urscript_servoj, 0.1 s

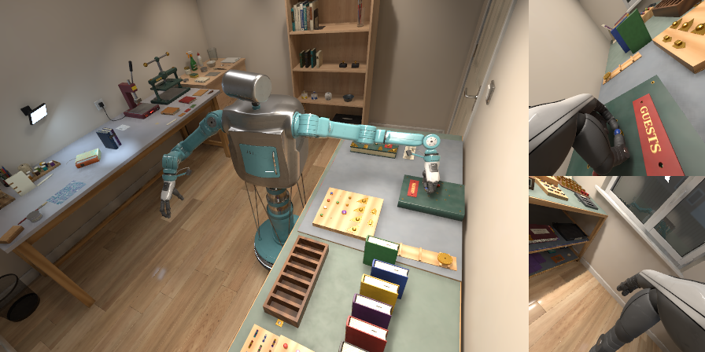R joints 25 54 -12 124 43 -86 34, 464 -326 128, 0 0 -100, 100 0 0, 96, tips 15 -12 123, 21 106 124, 4 106 125. L joints -45 45 87 51 90 -77 -71, 24 769 55, 3 1 -100, -96 -28 -3, 2, tips 18 -33 106, 18 -58 108, 7 -44 67. Torso joints 329. Base. Camera 1102 554 1014, -67 -38 -63, -37 92 -15
servoj([0.4301, 0.9341, -0.2133, 2.1723, 0.7461, -1.4990, 0.5937]) # right
rq_move(0) # right
set_thumb([0.015, -0.012, 0.123]) # right
set_index([0.021, 0.106, 0.124]) # right
set_middle([0.004, 0.106, 0.125]) # right
servoj([-0.7911, 0.7797, 1.5137, 0.8900, 1.5770, -1.3509, -1.2457]) # left
rq_move(249) # left
set_thumb([0.018, -0.033, 0.106]) # left
set_index([0.018, -0.058, 0.108]) # left
set_middle([0.007, -0.044, 0.067]) # left
set_torso([0.329])
set_base([0.000, 0.000, 0.0000])

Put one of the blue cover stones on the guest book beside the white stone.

servoj([-0.7781, 0.7805, 1.5036, 0.8742, 1.5748, -1.3446, -1.2612]) # left
rq_move(255) # left
set_thumb([0.018, -0.034, 0.106]) # left
set_index([0.019, -0.055, 0.107]) # left
set_base([0.000, 0.000, -0.0005])
